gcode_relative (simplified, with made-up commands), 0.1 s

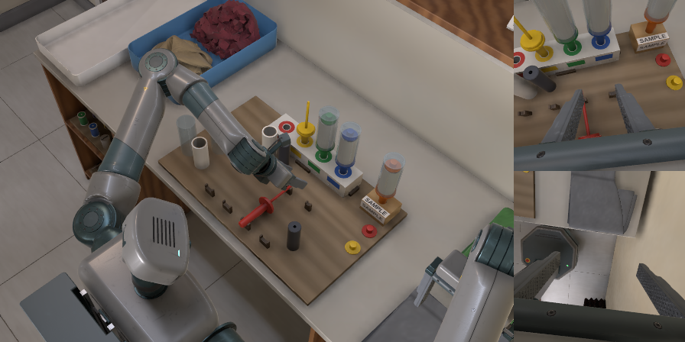R 379 -468 478, 0 0 -100, 0 -100 0, 128. L 575 103 170, 60 -7 -80, -8 -100 2, 53. Base. Camera -145 -536 1461, 41 45 -80, 74 -68 0

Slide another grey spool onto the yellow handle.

T2 G91 G1 X-15.6 Y-17.1 Z-0.8 A0.4 B3.4 C1.4 S52.7
